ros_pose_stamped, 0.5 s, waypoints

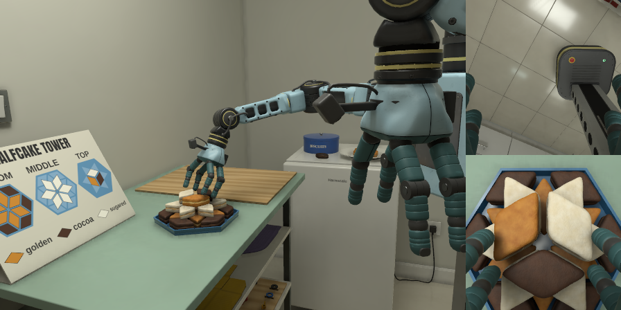R 555 -384 92, 41 25 -88, 51 -86 0, 82, tips 19 -49 131, 19 49 131, -19 49 131, -19 -48 131. L 360 337 271, 0 0 -100, 0 -100 0, 112, tips 19 66 131, 19 -66 131, -19 -66 131, -19 66 131. Base. Camera 569 688 419, -10 -97 -21, -99 11 -4
right_pose: {position: {x: 0.5554, y: -0.3837, z: 0.0920}, orientation: {x: -0.934, y: -0.257, z: -0.238, w: 0.066}}
right_gripper: {position: 0.0815}
right_thumb: {thumb_x: 0.0186, thumb_y: -0.0490, thumb_z: 0.1313}
right_index: {index_x: 0.0186, index_y: 0.0487, index_z: 0.1313}
right_middle: {middle_x: -0.0186, middle_y: 0.0490, middle_z: 0.1310}
right_ring: {ring_x: -0.0186, ring_y: -0.0485, ring_z: 0.1310}
left_pose: {position: {x: 0.3599, y: 0.3366, z: 0.2705}, orientation: {x: -1.000, y: 0.000, z: 0.001, w: 0.000}}
left_gripper: {position: 0.1117}
left_thumb: {thumb_x: 0.0186, thumb_y: 0.0661, thumb_z: 0.1310}
left_index: {index_x: 0.0186, index_y: -0.0661, index_z: 0.1310}
left_middle: {middle_x: -0.0186, middle_y: -0.0661, middle_z: 0.1310}
left_ring: {ring_x: -0.0186, ring_y: 0.0661, ring_z: 0.1310}
base: {forward: 0.0000, left: 0.0000, turn_left: 0.000}

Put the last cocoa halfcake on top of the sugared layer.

right_pose: {position: {x: 0.5568, y: -0.3832, z: 0.1841}, orientation: {x: -0.934, y: -0.257, z: -0.238, w: 0.066}}
right_gripper: {position: 0.1117}
right_thumb: {thumb_x: 0.0186, thumb_y: -0.0660, thumb_z: 0.1313}
right_index: {index_x: 0.0186, index_y: 0.0658, index_z: 0.1313}
right_middle: {middle_x: -0.0186, middle_y: 0.0661, middle_z: 0.1309}
right_ring: {ring_x: -0.0186, ring_y: -0.0664, ring_z: 0.1311}
left_pose: {position: {x: 0.3600, y: 0.3365, z: 0.2705}, orientation: {x: -1.000, y: 0.000, z: 0.001, w: 0.000}}
base: {forward: 0.0001, left: -0.0003, turn_left: 0.000}
